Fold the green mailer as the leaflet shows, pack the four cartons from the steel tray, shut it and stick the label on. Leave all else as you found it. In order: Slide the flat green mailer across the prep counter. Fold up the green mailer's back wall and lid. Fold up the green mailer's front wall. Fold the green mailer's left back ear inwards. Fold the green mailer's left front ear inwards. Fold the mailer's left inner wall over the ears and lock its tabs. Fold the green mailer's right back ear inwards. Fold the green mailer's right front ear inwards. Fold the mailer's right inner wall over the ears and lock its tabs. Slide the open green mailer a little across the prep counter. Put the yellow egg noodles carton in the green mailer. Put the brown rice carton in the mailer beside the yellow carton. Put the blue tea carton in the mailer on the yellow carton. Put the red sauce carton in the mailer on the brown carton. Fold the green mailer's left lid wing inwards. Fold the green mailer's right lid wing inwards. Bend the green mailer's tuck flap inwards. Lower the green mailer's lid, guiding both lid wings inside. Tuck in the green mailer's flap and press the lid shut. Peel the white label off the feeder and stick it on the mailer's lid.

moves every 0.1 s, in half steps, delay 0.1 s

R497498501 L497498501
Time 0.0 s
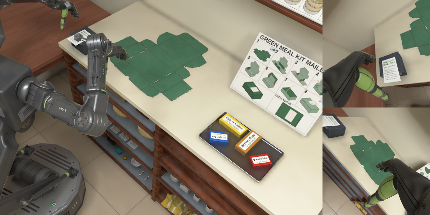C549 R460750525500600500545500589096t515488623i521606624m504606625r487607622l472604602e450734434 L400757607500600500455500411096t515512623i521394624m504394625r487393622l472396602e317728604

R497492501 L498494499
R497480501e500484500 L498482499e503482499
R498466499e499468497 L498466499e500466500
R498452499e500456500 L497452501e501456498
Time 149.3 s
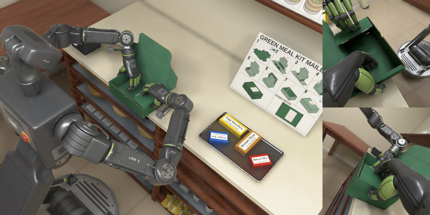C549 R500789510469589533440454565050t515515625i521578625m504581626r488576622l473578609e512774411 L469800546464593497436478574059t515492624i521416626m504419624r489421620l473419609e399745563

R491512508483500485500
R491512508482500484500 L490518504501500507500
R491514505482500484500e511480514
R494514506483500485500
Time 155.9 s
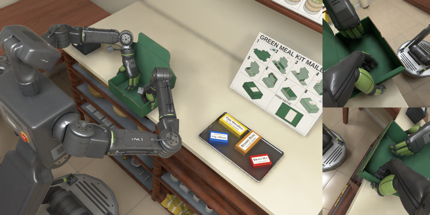C549 R501798509520596479435529570004t516537623i519555624m505557623r488557620l472558609e517760432 L468800547464593497436478574060t514494624i521416626m504420624r488423620l473419609e399745562

hold
R503518497t504533483i501486494m500495498 L494504500t501495500i500501500
R500504500t503528487i501489496m500496499r500500501 L494492500t501490500i500504500m500499501
R499502501t502524489i500491496m500497499 L493488501499500496500t502484499i500507499m500501500
R497502500499500499500t501522491i499492497m499498500 L487486504496500482500t502483499i500508500m500503500e460496519
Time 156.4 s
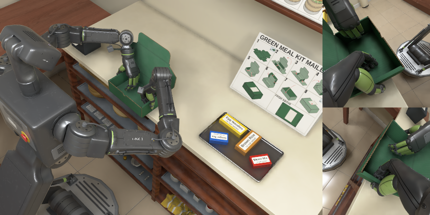C549 R502798509520595478435530570005t516537623i521556624m505557623r488557621l472558609e517760433 L468799547463593497437477574055t514488624i521419625m504419625r488422621l473419609e397744563

Rt501520492i499493497 L483484505496500476500i500505500
Rt501518493i500494498m500498500 L483484505496500473500t501485497i500509499m500508499r500506500l500506500
Rt501517493 L489488503496500479500t501487497i500509498m500509499r500508500l500508500
Rt501516494i500495498m500499499 L493494501t501488497i500508498m500508499r500508500l500508500
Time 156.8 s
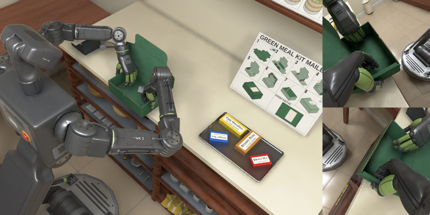C549 R501798509520595478435530570006t516536624i521556624m504557624r488558621l472558609e517760432 L465797549480598494434491574032t515474623i521429625m504425624r488425621l473423609e386745567

Lt501489498i500505500m500506500r500506500l500506500
Ri500495499m500499500 L502498496i500504500m500504500r500504500l500505500
R499498499500500500500 L499498499500500500500t501490498i500503500m500504500r500504500l500504500
R499498499 Lt501488497i500504499m500504500r500504500l500504500
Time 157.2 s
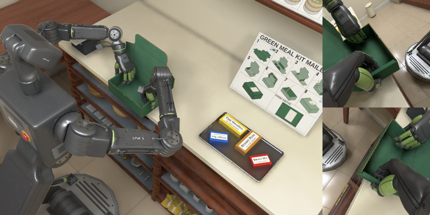C549 R501798509520595478435530570006t516536624i521556624m504557623r488558621l472558609e517760432 L465797549482598494434493574022t516471623i521436624m504432624r488432621l473430609e385745567

Lt501488497i500504500m500504500r500504500l500504500
Rr500498499 Lm500503500r500503500
Lt500489497i500503500m500503500r500503500l500503500
Lt500488497i500503500m500503500r500503500l500503500
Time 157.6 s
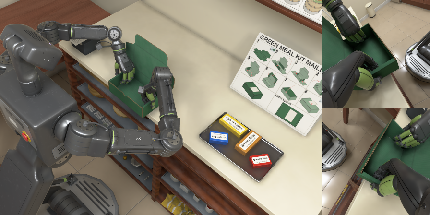C549 R502798509520595478435530570006t516535624i521556624m504557624r488557621l472558609e517760432 L465797549483598494434493574014t516467623i521440624m504437624r488437621l473435609e385745568

Lt501488497m500503500r500503500l500503500
Lt501488497i500503500m500503500r500503500l500503500
R494500500t501516495i499496499r500499500 L503494494499500493500t501487496i500503499r500503500l500503500
R492502500499500499500 L502490493498500486500t501487496i500503499m500503500r500503500l500503500
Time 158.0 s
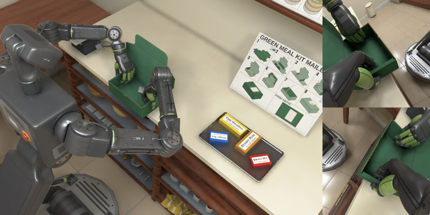C549 R502798509520595478435530570006t516535624i521555624m504557624r488557621l472558609e517760432 L465797549483598494434493574009t516466623i521443624m504440624r488440621l473438609e385745568

R490504501 L497486497496502479500t501486496i500503499
Rt502517494i500498499m500501500 L492486500495502474500
L489488503495500474500t501485495i500503499m500502499r500502500l500502500
L489488505495500474500i500505499
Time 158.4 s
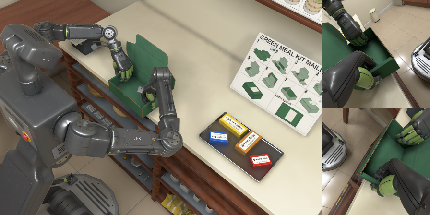C549 R502798509520595478436530570007t515534624i520555624m504557624r488557621l472558609e517760432 L464795550497600492434504575007t516465623i521444624m504443624r488443621l473441609e378748569

Ri500497499m500499500 L493492501496502482500
R499502499 L499496499t501489497r500502499
R518502499 L520496498499500499500t501488496i499507497r500503499
R542502501499498499500 L542496498500498500500
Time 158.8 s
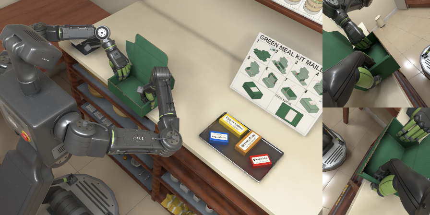C549 R501798509520595478435530570007t516535624i520556624m504558624r488557621l472558609e517760432 L463794551509599490435514575006t516464623i521443624m504443624r488444622l473443610e373750569

R558502503 L555498500t501487496r500502499
R561502503499498499500 L558498500500496500500i500506498
R561502503499498499500 L558496500
R556502504499498499500 L555496497t501487495e558492486
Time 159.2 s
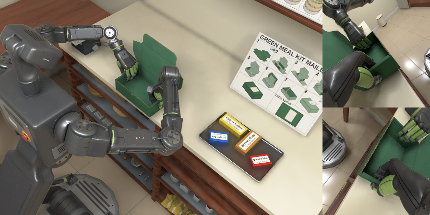C549 R514798510520595478434530569007t516535624i520556624m504558624r488557621l472558609e518758433 L475794551509599489433514573006t516464623i521443624m504443624r488444622l473443610e384751567

R538502502 L538496497
R514502500 L516496499501498499500m500502500
hold
R496502498
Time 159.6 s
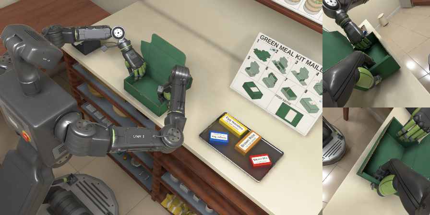C549 R521798511520595478434530568007t516535624i520556624m504558624r488557621l472558609e518757434 L481794551510599490433514573005t516464623i521443624m504443624r488444621l473443610e389749566

Rt501513496r500499500 Lt500489496
Rt501506499i500498500m500499500 Lt500495499i500503499m500501500r500501500
Rt500499500i500501500m500501500r500501500l500501500 Lt500501500i500499500m500499500r500499500l500499500
Rt500497500i500503500m500503500r500503500l500503500 Lt500503500i500497500m500497500r500497500l500497500
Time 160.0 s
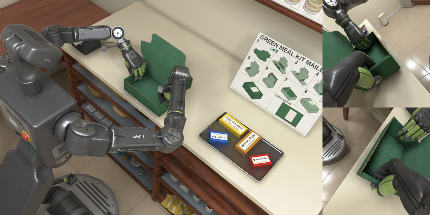C549 R520798511521595478434530569007t516535624i520556624m504558624r488557621l472558609e518757434 L481794551510599490433514573006t516464623i521443624m504443624r487444622l473443610e389749566

Rt500496500i500505500m500505500r500505500l500505500 Lt500504500i500495500m500495500r500495500l500495500
Rt500486500i500516501m500514501r500516500l500516500 Lt500514500i500485500m500486500r500485500l500486500
Rm500513501 Li500486501m500486501l500487500
Rl500512500 Lm500489501r500490500l501490500
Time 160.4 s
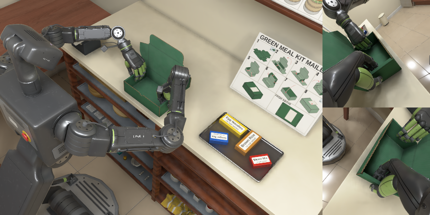C549 R520798511521595478434531568020t515529624i520563625m504564624r488564621l472565609e518757435 L482794551510599490433514573019t516470624i521436624m504437625r487438622l473436610e389749566

Rt500497500 Lt499504501r500494500l500493500
Ri501501500 Li500499500
Rm500501500 Lm500499500
hold
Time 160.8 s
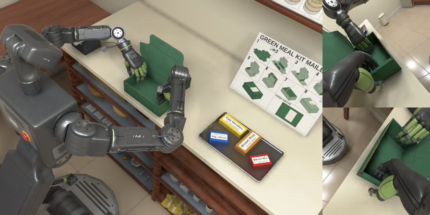C549 R520798511521595478434531568040t515519624i521574625m504574625r488574621l472576609e518757435 L482794551510599490433514573040t515481625i521426625m504426625r487425622l473424610e389749566

Ri500501500
hold
R499496499t500496500i500504500m500504500r500504500l500504500 L499496499t500503500i500497500m500497500r500497500l499497500
R500468497510500507500t500495500i500505500m500505500r500505500l500506500 L497474497504496504500t500505500i500495500m500495500r500495500l499495500
R504434496521500519500 L497446494510492510500i500495500
R509416492526500525500 L496430493511490512500r500497500
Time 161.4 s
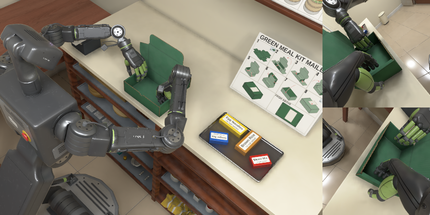C549 R520792511515598485432521570048t515515624i521579625m504579625r488579621l472582609e519756432 L481789551506600493430509571048t515485625i521422625m504421625r487421622l472419610e389746566

R509416489526502525500t500497500i500503500m500503500r500503500l500502500 L493428493511488512500t500502500i500498501m500498500r500498500l500498499
R512430480519504517500t500494500i500505500m500505500r500506500l501504500 L476438501508480509500t500506500i500495501m500495500r500494500l500495500
R516448468511506512500t500495500 L456450506506474506500i500495500r500495500e454460516
R519462457506508506500l500503500 L437460513503468503500l500497500
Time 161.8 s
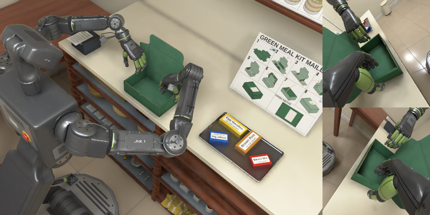C549 R523778508502600499432502573056t515511624i521582625m504583625r488583621l472585609e520754427 L478777551500600500422501563056t515488625i521418626m504418625r487417622l472415609e388738568

R522470451501508501500 L429464515500464500500
R523476448499508501500 L423468515499464499500
R522476451500510500500t500497500i500503500m500503500r500503500l500502500 L423468515500464500500t500504500i500496500m500496500r500496500l500497500
R519480457499510499500t500495500i500505500m500505500r500505500l500504499 L419476516499464501500t500505500i500495500m500495500r500495500l501497500
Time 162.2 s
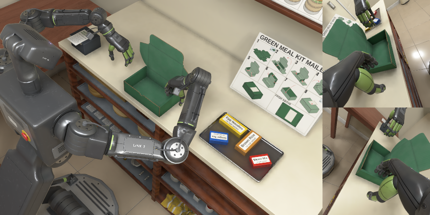C549 R528772498500600500437500577060t515509624i521584625m504584625r488585621l472587609e521752418 L463769554501600500408500540060t515491625i521415625m504416625r487415622l472413609e370732571

R519484462499510499500i500505500 L413482519499464501500
R515490469500510500500 L406490523500464500500l500498499e397492485
R509494475500510500500 L399498524500464500500m500499500e393490475
R506496478500512500500e501494475 L396500524499466501500
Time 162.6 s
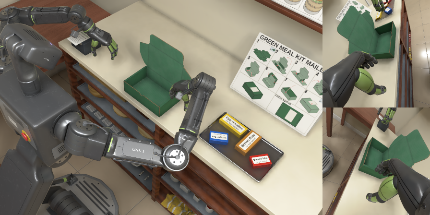C549 R532769490500600500444500583069t515505624i521589625m504589625r488590621l473589609e521750409 L441766560501600501401501510070t515496625i521411625m504411625r487411622l473411609e342729568

R508498479500512500500 L396500524499466501500
R509498478500512500500 L396500524500466500500
R509500478500512500500 L397504526499466501500
R508498479500512500500 L397502526499466501500
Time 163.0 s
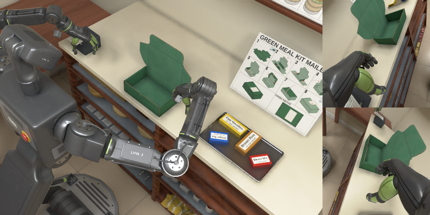C549 R534769486500600500451500587069t515505624i521589625m504589625r488590621l473589609e521749404 L421767565501600500401501487070t515496625i521411625m504411625r487411622l473412610e324731560

R508498479500512500500 L397502526501466501500
R509498478500512500500 L396502524501464501500
R509498478500510500500 L398502523499464501500
R509498478500510500500 L398500523499466501500
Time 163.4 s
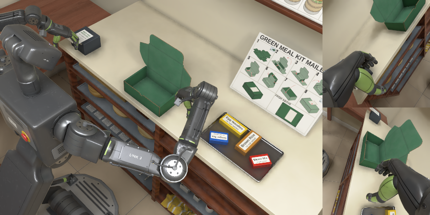C549 R536769481500600500459500591069t515505624i521589625m504589625r488590621l473589609e520749397 L395768571500600500409500458070t515496625i521411625m504411625r487411622l473412610e301732540

R509498478500512500500e498498486 L397500526500466500500e447512418
R509498478500512500500e494494476 L397502526500466500500e454514420
R508500479500512500500e494490473 L397502526500466500500e464510421
R508500479500512500500 L397502526500466503500e469504424
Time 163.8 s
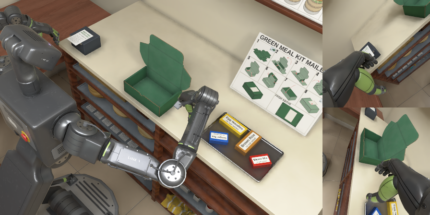C549 R538769476500600500467500595069t515505624i521589625m504589625r488590621l473589609e518747392 L373768577501600500423501436070t515496625i521411625m504411625r487411622l473412610e291735521

R509500480500512500500 L400502526500466503500e476504431
R507498485 L433500517500476500500e488506459
R503500494 L473500506500490500500e496506484
Le501504501
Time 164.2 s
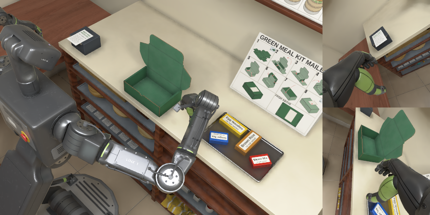C549 R539770473500600500473500596069t515505624i521589625m504589625r488590621l473589609e517748389 L358769580501600500435500424070t515496625i521411625m504411625r487411622l473412610e288736511

hold
hold
hold
hold
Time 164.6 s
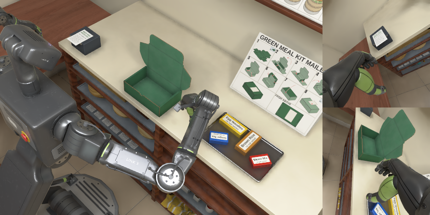C549 R540769473500600500473500596069t515505624i521589625m504589625r488590621l473589609e517747389 L358769580500600500435500424070t515496625i521411625m504411625r487411622l473412610e288736512

R500500497 L501498499
L504498499
R501500499
hold
hold
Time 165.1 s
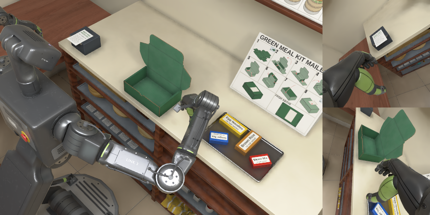C549 R540769473500600500473500596069t515505624i521589625m504589625r488590621l473589609e517747388 L359769580500600500435500424070t515496625i521411625m504411625r487411622l473412610e288736512

hold
B503495500
B508485499
B514473499
B520462498
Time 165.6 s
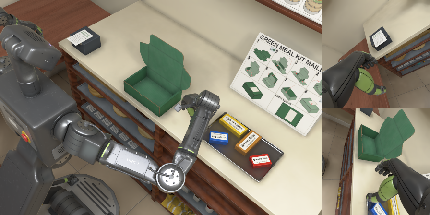C549 R543769472501600500473500596069t515505624i521589625m504589625r488590621l473589609e524747386 L362769579501600500435500424070t515496625i521411625m504411625r487411622l473412610e295736510

R513506496 B525454498
B528448498
B529446498
B528446498
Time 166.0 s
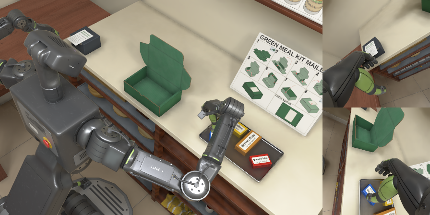C549 R567770464500600500473500596069t515505624i521589625m504589625r488590621l473589609e547747379 L387768573500600500434500425070t515496625i521411625m504411625r487411622l473412610e319736505

B526450498
B523456498
B519465498
B513476499
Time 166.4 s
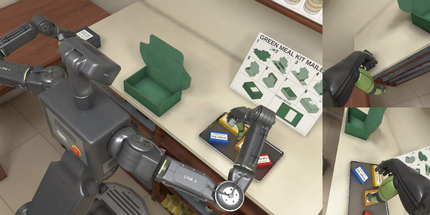C549 R590770456500600500474500597069t515505624i521589625m504589625r488590621l473589609e568747372 L411768566500600500434500425070t515496625i521411625m504411625r487411622l473412610e340736499

B506488499
hold
hold
hold
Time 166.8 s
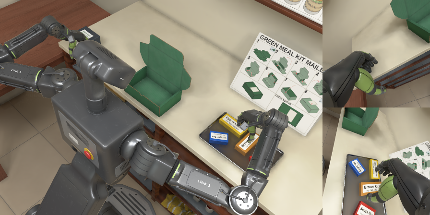C549 R595769455500600500474500597069t515505624i521589625m504589625r488590621l473589609e571747371 L415769565500600500434500425070t515496625i521411625m504411625r487411622l473412610e343736498

hold
hold
hold
hold
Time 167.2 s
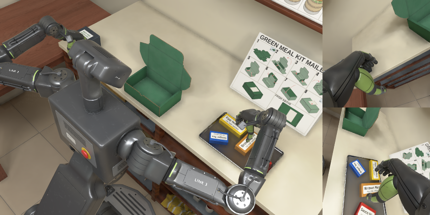C549 R595770455500600500474500597069t515505624i521589625m504589625r488590621l473589609e571747371 L415769565500600500434500425070t515496625i521411625m504411625r487411622l473412610e343736498

hold
R497504517500514500500
R497512534500530500500
R497518540500536500500
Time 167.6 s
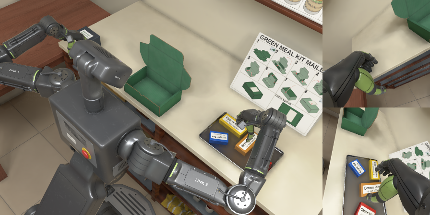C549 R594770456500600500478500598069t515505624i521589625m504589625r488590621l473589609e571747371 L415769565500600500434500425070t515496625i521411625m504411625r487411622l473412610e343736498

R497516540500536500500
R497516540501536499500
R497514540501536499500
R497516540500536500500
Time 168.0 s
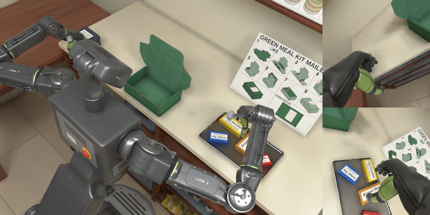C549 R594774466501600500508500600069t515505624i521589625m504589625r488590621l473589609e572749375 L415769565500600500434500425070t515496625i521411625m504411625r487411622l473412610e343736498

R497516540500536500500
R497516540500536500500
R497514540501536501500
R497514537500536500500
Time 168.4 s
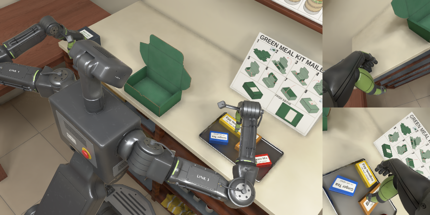C549 R593777474500600499532501595069t515505624i521589625m504589625r488590621l473589609e573751380 L415769565500600500434500425070t515496625i521411625m504411625r487411622l473412610e343736498

R497516537501536499500
R497516540501536499500
R497514540500536500500
R498514538500536500500
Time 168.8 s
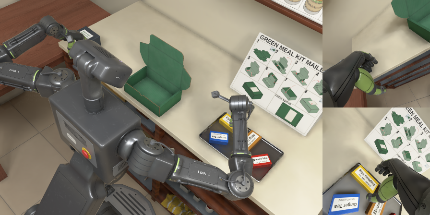C549 R592781483500600500559500581069t515505624i521589625m504589625r488590621l473589609e574756392 L415769565500600500434500425070t515496625i521411625m504411625r487411622l473412610e343736498

R498514535501532499500
R498508521501520499500
hold
hold
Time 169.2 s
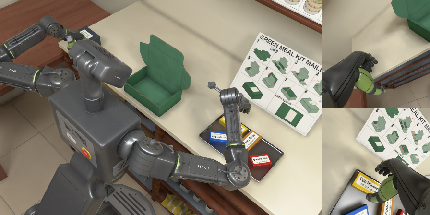C549 R592784490500600501574499568069t515505624i521589625m504589625r488590621l473589609e573758399 L415769565500600500434500425070t515496625i521411625m504411625r487411622l473412610e343736498

hold
R500500497
hold
R501502499499500501500
hold
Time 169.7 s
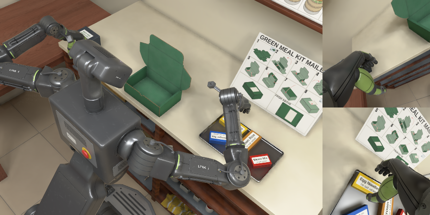C549 R592784490500600500573499568069t515505624i521589625m504589625r488590621l473589609e573758399 L415769565500600500434500425070t515496625i521411625m504411625r487411622l473412610e343736498

R500500497
hold
hold
R503530500e497506494
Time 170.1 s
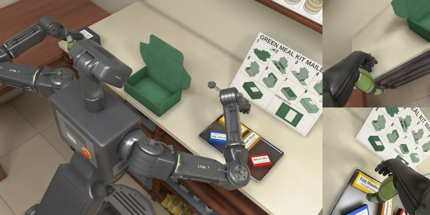C549 R592784489500600500573500568069t515505624i521589625m504589625r488590621l473589609e573758399 L415769565500600500434500425070t515496625i521411625m504411625r487411622l473412610e343736498

R503558503e494516491
R503562503
R504550501
R503538500
